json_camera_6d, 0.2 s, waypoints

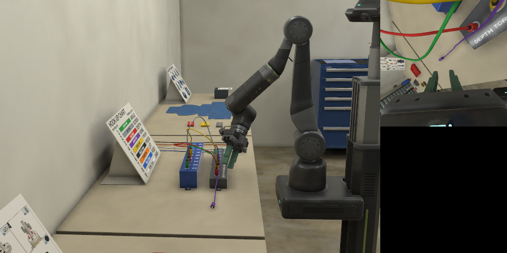R 145 140 1687, -32 87 -38, 59 50 63, 28. Base. Camera 1487, -2 -97 -25
{"arm": {"position": [0.145, 0.140, 1.687], "rotation": [-0.737, 0.018, 0.675, 0.592, 0.497, 0.634], "gripper": 0.028}, "base": [0.000, 0.000, 0.000]}

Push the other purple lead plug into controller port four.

{"arm": {"position": [0.127, 0.170, 1.655], "rotation": [-0.475, 0.247, 0.845, 0.842, 0.405, 0.355], "gripper": 0.028}, "base": [0.000, 0.000, 0.000]}
